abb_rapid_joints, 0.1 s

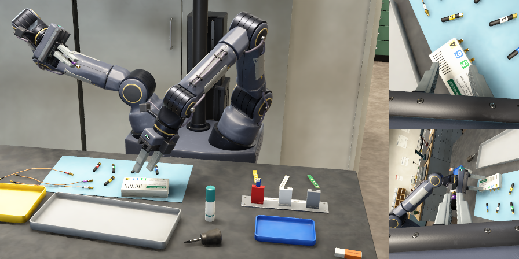R joints 90 54 127 92 -22 70 -157, 415 -281 333, 45 82 -34, 25 -48 -84, 8. L joints -26 39 -5 87 8 47 78, 514 -40 73, 10 -43 -90, -87 40 -29, 48. Torso joints 449. Camera 1938 412 845, -89 -19 -40, -22 98 1
T_ROB_R: MoveAbsJ [89.5,53.7,126.7,91.6,-22.0,70.3,-156.5], vmax, fine, tool0;
T_ROB_R: g_MoveTo 7.9;
T_ROB_L: MoveAbsJ [-26.1,39.3,-4.6,86.7,8.2,46.7,78.3], vmax, fine, tool0;
T_ROB_L: g_MoveTo 47.6;
Set_torso [448.7];

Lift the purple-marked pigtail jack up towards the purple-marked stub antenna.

T_ROB_R: g_MoveTo 0.0;
T_ROB_L: MoveAbsJ [-28.1,42.9,-0.5,82.7,0.2,47.5,62.4], vmax, fine, tool0;
T_ROB_L: g_MoveTo 14.8;
